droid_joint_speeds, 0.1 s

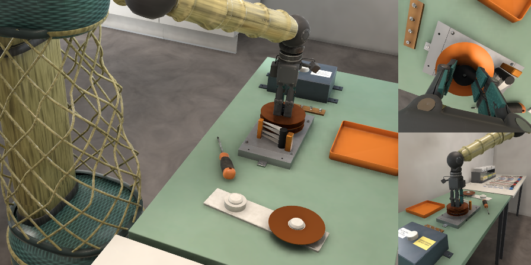R joints 89 22 67 87 -90 -67 -125, 785 -1 915, 0 0 -100, 17 -99 0, 44. Torso joints 811. Camera 1088 -1362 1701, -32 78 -54, 92 40 3

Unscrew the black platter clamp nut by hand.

[0.09, -0.03, -0.11, 0.01, 0.07, 0.06, -1.89, 0.70, -0.009]
